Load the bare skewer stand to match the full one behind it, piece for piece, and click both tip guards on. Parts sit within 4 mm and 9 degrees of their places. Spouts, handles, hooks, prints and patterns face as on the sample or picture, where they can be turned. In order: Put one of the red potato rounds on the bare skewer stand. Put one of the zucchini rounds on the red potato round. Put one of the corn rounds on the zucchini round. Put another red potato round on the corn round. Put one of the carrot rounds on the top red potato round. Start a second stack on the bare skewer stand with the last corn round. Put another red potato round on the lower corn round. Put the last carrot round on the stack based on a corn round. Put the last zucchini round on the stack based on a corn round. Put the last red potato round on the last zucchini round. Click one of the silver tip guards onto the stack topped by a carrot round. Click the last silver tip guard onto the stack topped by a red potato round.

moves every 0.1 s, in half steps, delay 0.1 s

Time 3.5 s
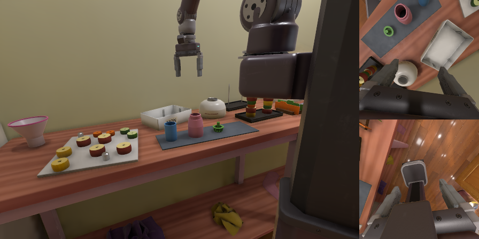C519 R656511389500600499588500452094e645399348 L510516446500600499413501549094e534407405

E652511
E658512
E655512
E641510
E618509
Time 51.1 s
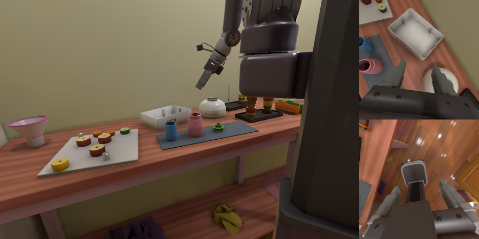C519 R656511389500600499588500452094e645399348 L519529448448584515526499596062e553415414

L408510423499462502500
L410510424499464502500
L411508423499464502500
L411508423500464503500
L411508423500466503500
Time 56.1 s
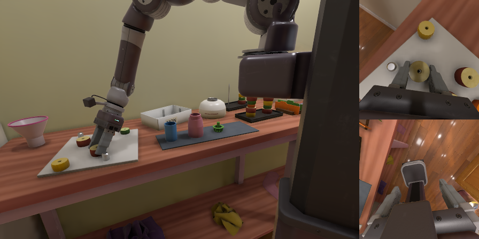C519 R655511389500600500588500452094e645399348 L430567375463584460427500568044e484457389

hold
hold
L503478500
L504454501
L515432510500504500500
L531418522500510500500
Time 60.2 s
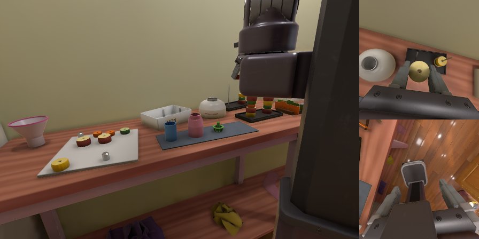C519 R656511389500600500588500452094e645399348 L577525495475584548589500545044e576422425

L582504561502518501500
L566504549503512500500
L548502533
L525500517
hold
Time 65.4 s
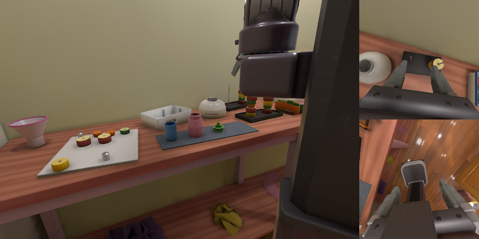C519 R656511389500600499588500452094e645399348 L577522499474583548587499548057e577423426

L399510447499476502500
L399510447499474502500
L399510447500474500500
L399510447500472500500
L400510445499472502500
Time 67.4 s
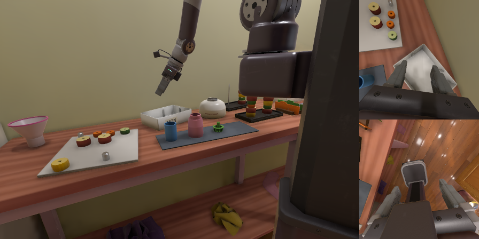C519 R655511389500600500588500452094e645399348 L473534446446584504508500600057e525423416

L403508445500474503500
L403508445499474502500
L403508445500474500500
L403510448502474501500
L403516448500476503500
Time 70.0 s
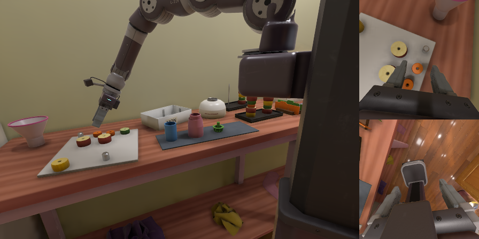C519 R655511389500600500588500452094e645399348 L413556414450584478459500591057e486457404

L495524493
L495534493
L495534496
L497530497
L501526498
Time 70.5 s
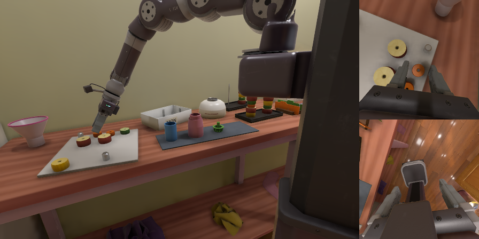C519 R655511389500600500588500452094e645399348 L412562413451584478459500591049e485464404

L501514498
hold
L501496498
hold
L503498500499500502460
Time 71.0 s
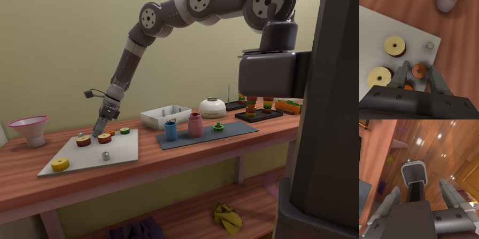C519 R655511389500600500588500452094e645399348 L412566413451584478459500591049e484468404

L503498500500500500460
L503498500500500500460
L501498498500500500490
L501498498500500500490
L501498498500500500490
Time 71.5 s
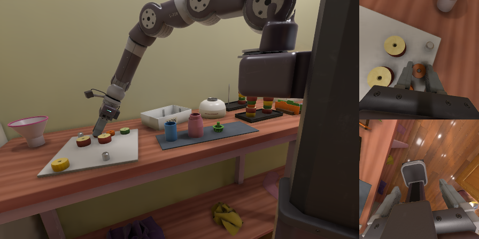C519 R655511389500600500588500452094e645399348 L412567413450584478459500591032e484468404

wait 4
L501476498
L504454501
L519430508500502500500
L539416516500508500500
L558414527500514500500
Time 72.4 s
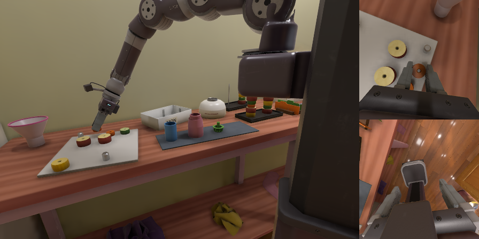C519 R655511389500600500588500452094e645399348 L413558414450584478460500592032e486459404

L575424535498518499500
L584438542498520499500
L589450546500522497500
L595462548500522497500
L599474549498524499500
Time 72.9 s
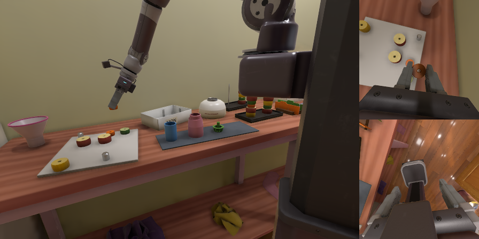C519 R656511389500600499588500452094e645399348 L431540424447584487476500597032e498436407

L601482551500526500500
L602486552501526498500
L602488552500528497500
Re500502500 L602488552500528497500e555474518
L602488552501528498500e556478517
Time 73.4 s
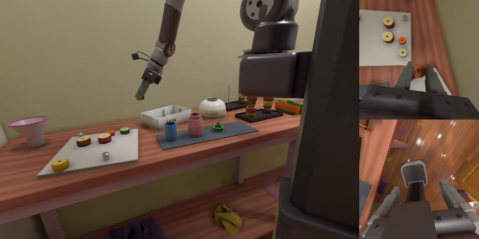C519 R656511389500600499588500452094e645399348 L455535436445583498496500600032e514426412

Re499500502 L601488553500530500500e558480514
L602488552500530500500e560484512
L604488553501530498500e558484511
L604488553500530497500e556488510
L602488552500530497500e555488511
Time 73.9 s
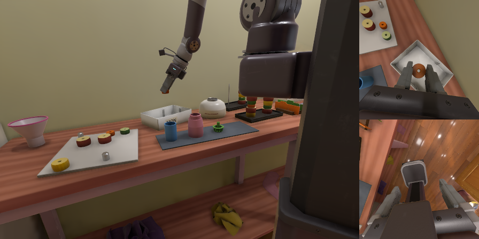C519 R656511389500600499588500452094e645399348 L484531451446583513525500597032e530421415

L602488552501532498500e554490510
L602488552501532498500e554490510
L604486553500530500500
L604486553500530500500
L604488553500532497500
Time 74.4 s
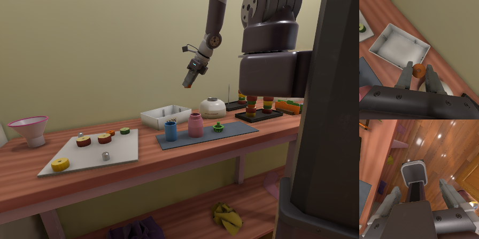C519 R656511389500600499588500452094e645399348 L510528465452584527550501587032e545418418

L602486552500530497500
L603486550501530498500
L603486550501530498500
L603488550501528498500
L605492552501528498500
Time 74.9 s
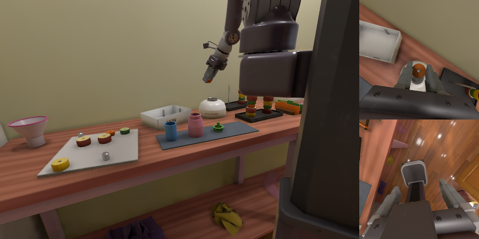C519 R656511389500600499588500452094e645399348 L534525478460584538569501572032e557417420

L605496552500528500500
L605498552500528500500
L605500552501526498500
L605502552501524498500
L605504552501524498500
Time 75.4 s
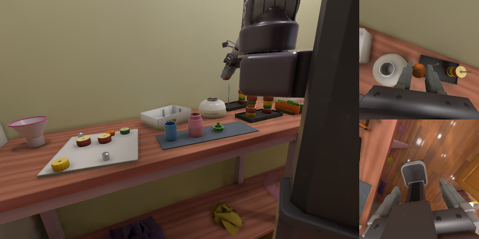C519 R656511389500600499588500452094e645399348 L561524491470584546585501553032e570420425

L603504550501524498500
L602504549501520498500
L596506547501516498500
L576504536501510498500
L555502524
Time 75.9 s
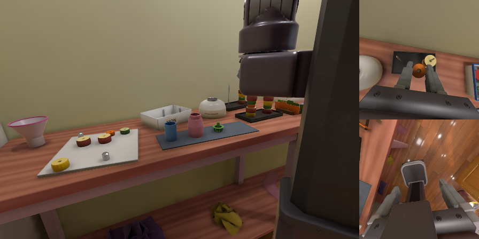C519 R656511389500600500588500452094e645399348 L590526506480584551594501535032e581429430

L530500511
L510500503
hold
hold
hold
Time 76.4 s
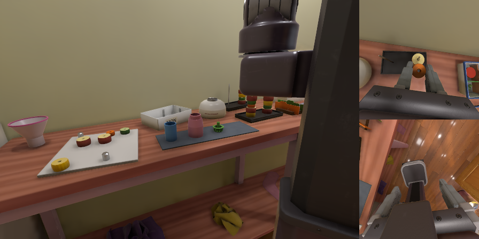C519 R656511389500600500588500452094e645399348 L597527510482584552594500533032e585433432

hold
hold
L497496497
hold
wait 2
L493500515
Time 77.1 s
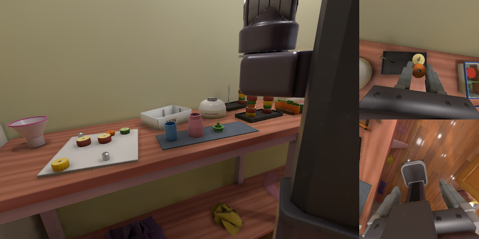C519 R656511389500600499588500452094e645399348 L597527510482584552594500533032e585432432

L488502534
L486506540
L485508537
L491512524
L497514507
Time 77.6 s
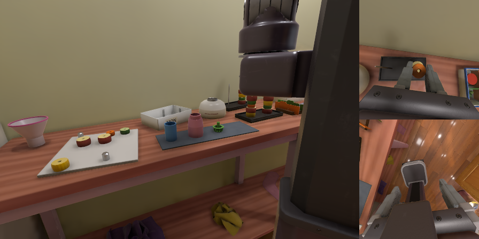C519 R656511389500600500588500452094e645399348 L595528517482584551594500534032e583438436

L498518499
L501520498
L501528498
L500540497
L500560497
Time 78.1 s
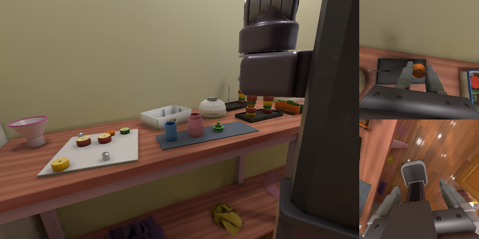C519 R656511389500600500588500452094e645399348 L594533519482583552594500534032e583442438

L500570497
L498564499497500500490
L498550499497500500490
L498524499497502500490
L498504499
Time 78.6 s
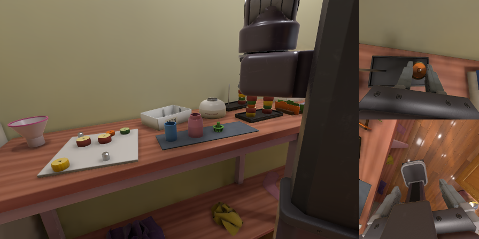C519 R656511389500600500588500452094e645399348 L594543519481583552594500534031e584450440

L498500499
L498500499498500499500
hold
hold
L498500499500500500510
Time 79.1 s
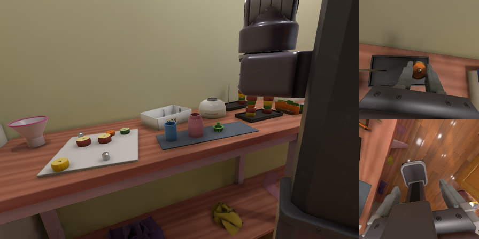C519 R656511389500600500588500452094e645399348 L594544519482584551594500533031e584450440

hold
hold
hold
L500496497
L500486500
L497472503
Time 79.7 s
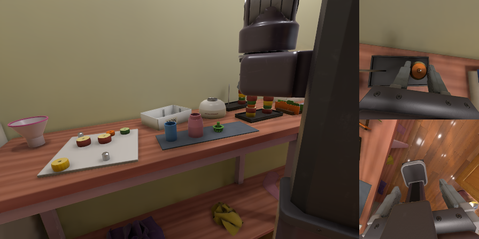C519 R656511389500600499588500452094e645399348 L594544519482584551594500533041e584450440

L497466503
L499466502
L500478500
L498492499
hold
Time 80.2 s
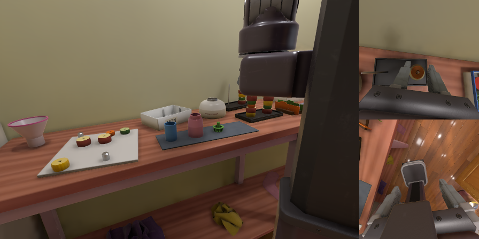C519 R656511389500600500588500452094e645399348 L594537520482584551594500533041e583445439

hold
L500498497500500500472
hold
hold
hold
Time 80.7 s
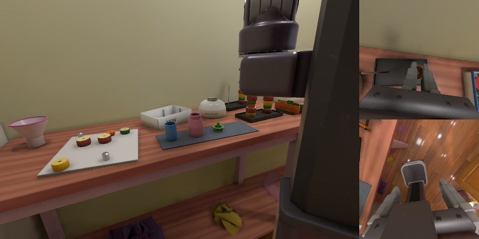C519 R656511389500600499588500452094e645399348 L594537520482584551594500533013e583446439

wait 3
L500506497
L500516497
L500522497
L500522497
L500530497
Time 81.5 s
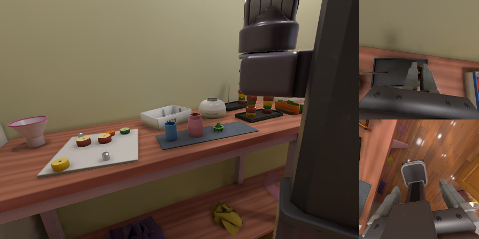C519 R656511389500600500588500452094e645399348 L594539520482584552594500533013e583447440

L498536499
L498534499
hold
hold
L498524499
